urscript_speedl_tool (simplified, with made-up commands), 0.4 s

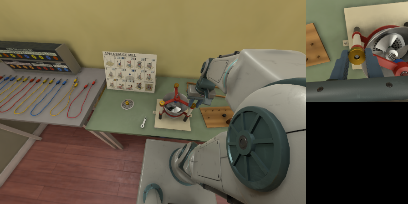R 217 450 307, 0 100 0, -99 0 11, 27. Base. Camera 651, 0 81 59, 100 0 0

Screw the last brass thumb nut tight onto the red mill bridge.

speedl(in_tool([0.000, 0.000, 0.000, 0.00, 0.01, 0.01]), a=5)
rq_move(170)
set_base([0.000, 0.000, 0.000])
